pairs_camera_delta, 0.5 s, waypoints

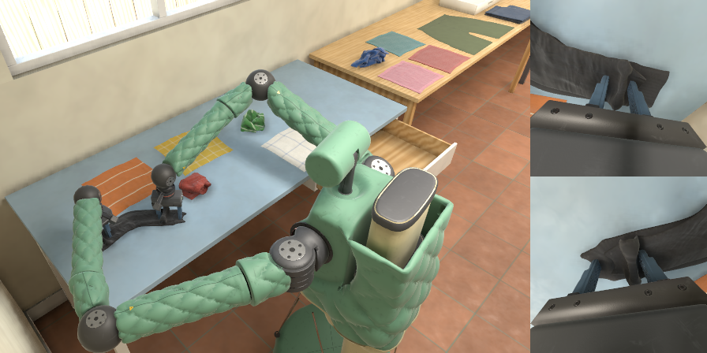R -372 154 1673, -4 75 66, -100 -1 -5, 67. L -601 229 1590, 1 75 66, -57 55 -61, 34. Base. Camera 2031, -1 -75 -66

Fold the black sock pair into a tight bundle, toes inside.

R: position x=-9 y=+2 z=+1 rotation rx=+0.0 ry=-0.2 rz=+0.3 grip=-21 | L: position x=-4 y=+7 z=-2 rotation rx=-0.2 ry=+0.3 rz=-0.3 grip=+23
